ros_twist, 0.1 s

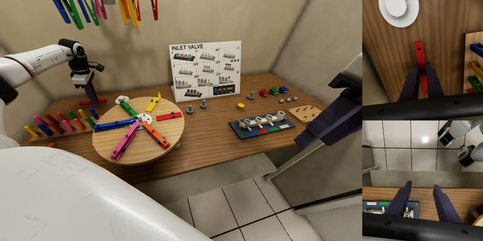R 408 -145 232, 0 0 -100, -57 82 0, 50. L 396 711 44, -6 17 -98, -75 -66 -7, 15. Base. Head 28 46. Camera 142 38 444, 61 33 -72, 47 -88 0

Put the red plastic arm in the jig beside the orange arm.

right_twist: {linear: {x: 0.000, y: 0.000, z: 0.000}, angular: {x: 0.00, y: 0.00, z: 0.00}}
right_gripper: {position: 0.050}
left_twist: {linear: {x: 0.061, y: -0.140, z: 0.072}, angular: {x: 0.36, y: -0.70, z: -0.03}}
left_gripper: {position: 0.000}
cmd_vel: {linear: {x: 0.000, y: 0.000}, angular: {z: 0.00}}
head: {pan: 0.00, tilt: 0.00}
